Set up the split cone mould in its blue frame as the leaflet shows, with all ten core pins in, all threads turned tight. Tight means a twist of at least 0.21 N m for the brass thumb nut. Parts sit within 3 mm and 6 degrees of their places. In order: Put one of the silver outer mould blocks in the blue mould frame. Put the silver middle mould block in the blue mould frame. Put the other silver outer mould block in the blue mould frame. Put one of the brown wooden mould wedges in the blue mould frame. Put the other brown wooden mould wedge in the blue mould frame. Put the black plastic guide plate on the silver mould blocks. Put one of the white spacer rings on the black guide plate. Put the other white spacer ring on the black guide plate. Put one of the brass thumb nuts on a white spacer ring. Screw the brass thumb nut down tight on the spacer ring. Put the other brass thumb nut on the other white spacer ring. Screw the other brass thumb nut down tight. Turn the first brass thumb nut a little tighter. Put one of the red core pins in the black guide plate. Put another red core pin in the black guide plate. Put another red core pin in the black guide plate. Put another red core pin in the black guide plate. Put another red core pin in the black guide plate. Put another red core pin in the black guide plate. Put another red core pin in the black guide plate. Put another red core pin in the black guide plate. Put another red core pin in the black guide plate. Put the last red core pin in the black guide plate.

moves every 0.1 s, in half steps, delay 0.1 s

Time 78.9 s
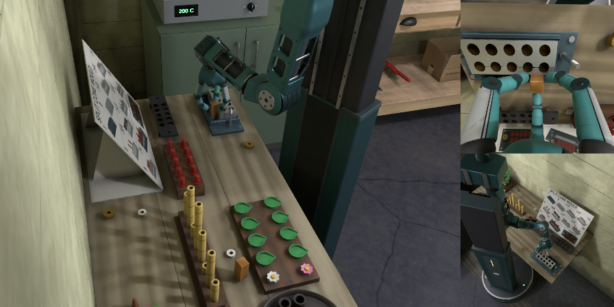C539 R498711565503600501480501402035t500474652i522513653m478513652e541657501

R500460500500498500500t500496500i504502499m496503500
R500440493500494500500t500496500i503502500
R500432478500488500500
R497446446497482499500
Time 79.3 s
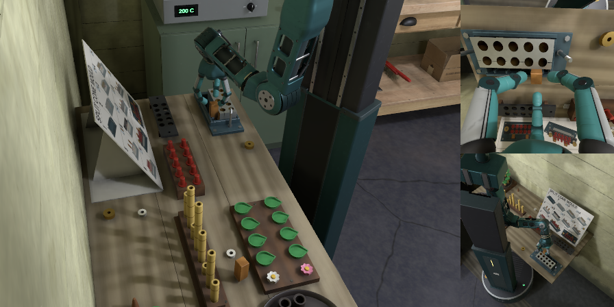C539 R498701564502600502483502401043t500470652i525515652m474515652e541657501

R493468417497478499500
R490482402498472501500
R491486399498468501500
R492488401497466499500
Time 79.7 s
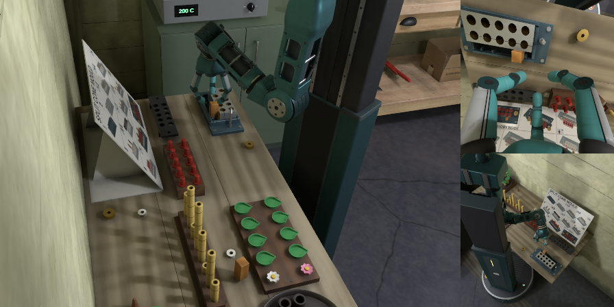C539 R496693545502600502502502400044t500470652i526515652m474515652e550658492

R490488402497466499500
R490488402496466501500
R492490401496466501500
R495490399498466501500
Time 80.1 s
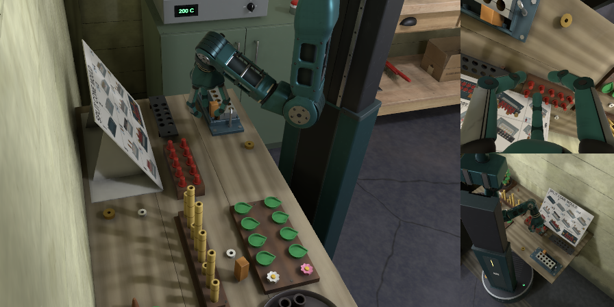C539 R494690523502600501528501404044t500470652i526515652m474515652e559657491

R498488399498466501500
R502488401497466502500
R505488402496466505500
R509488401497466507500
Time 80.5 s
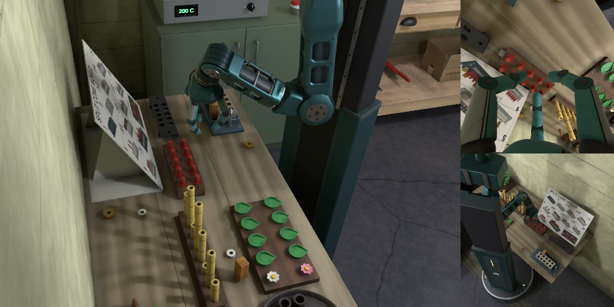C539 R493687500501600502552501414044t500470652i526515652m474515652e563656496

R513488399496464508500
R517488401494464509500
R520488403494466509500
R524488401493466507500
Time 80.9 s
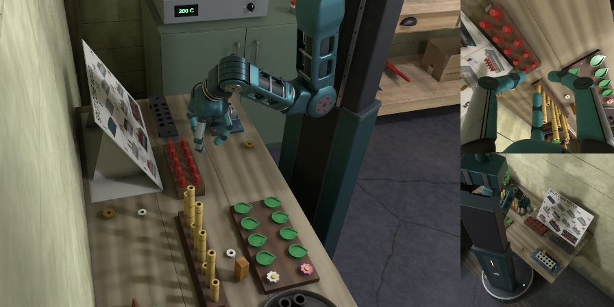C539 R496683478494600499572504431044t500470652i526515652m474515652e562656502

R526488401492466506500
R530488403492466506500
R535488403492464503500
R538488403496466501500
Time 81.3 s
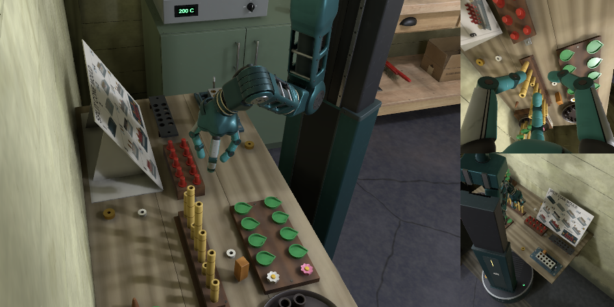C539 R502680457490599493588505452044t500470652i526515652m474515652e554657502

R540488404497466499500
R540488404497464499500
R540488407497466499500
R539492412501468497500
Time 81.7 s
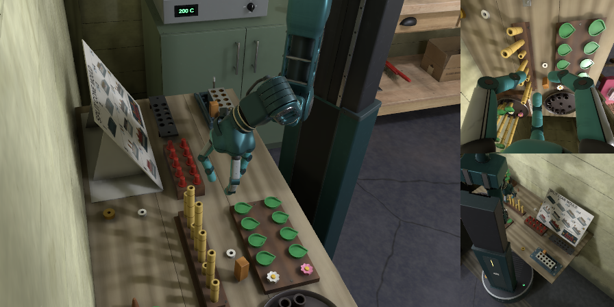C539 R510677436492599489597505477044t500470652i526515652m474515652e549657490

R537502416507470495500
R532524424511472495500
R528546435513476494500
R520572455511480495500
